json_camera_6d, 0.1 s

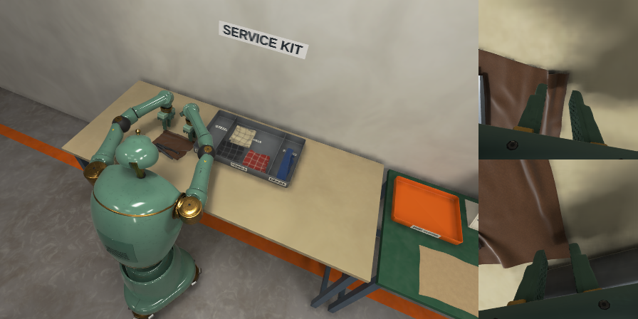R -284 -132 1667, -9 67 74, 49 -62 62, 28. L -453 -207 1715, -16 72 68, 48 -54 69, 28. Base. Camera 1287, 7 -62 -78
{"right": {"position": [-0.284, -0.132, 1.667], "rotation": [-0.870, -0.415, 0.267, 0.485, -0.619, 0.617], "gripper": 0.028}, "left": {"position": [-0.453, -0.207, 1.715], "rotation": [-0.864, -0.431, 0.260, 0.479, -0.544, 0.689], "gripper": 0.028}, "base": [0.000, 0.000, 0.000]}

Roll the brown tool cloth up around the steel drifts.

{"right": {"position": [-0.301, -0.132, 1.650], "rotation": [-0.870, -0.416, 0.266, 0.486, -0.629, 0.606], "gripper": 0.028}, "left": {"position": [-0.465, -0.210, 1.699], "rotation": [-0.866, -0.410, 0.288, 0.489, -0.570, 0.660], "gripper": 0.028}, "base": [0.000, 0.000, 0.000]}
